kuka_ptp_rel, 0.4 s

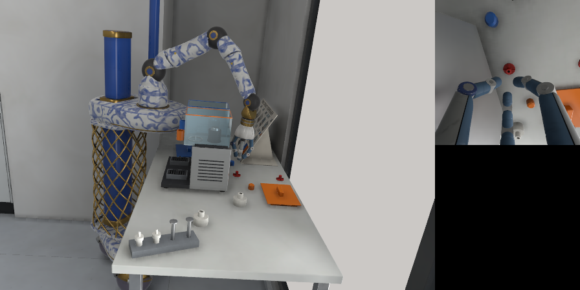R joints -16 53 -16 95 19 40 3, 530 29 819, -9 -3 -100, 97 -21 -8, 24, tips 0 -21 147, 17 10 147, -17 10 146. Torso joints 581. Base. Camera 1056 -1322 1349, -41 86 -32, 89 45 9

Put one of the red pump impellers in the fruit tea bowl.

PTP_REL {A1 0.07, A2 0.00, A3 0.16, A4 0.65, A5 0.15, A6 -0.70, A7 -0.07}
GRIP(24.7)
